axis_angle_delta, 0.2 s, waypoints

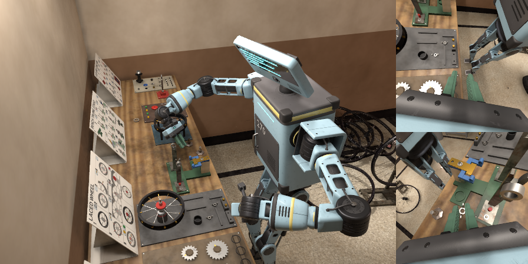R 432 -270 108, -41 52 -74, 80 60 -2, 15. L 306 307 178, -15 -59 -79, -96 27 -1, 23. Base. Camera 678 1087 1166, -19 -79 -58, -97 25 -1

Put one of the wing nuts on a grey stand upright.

right position: 3.5 0.0 -2.3; rotation: 0.21 0.09 0.97 2.5; gripper: 0.0
left position: 0.0 0.1 0.0; rotation: -0.76 0.64 -0.15 0.1
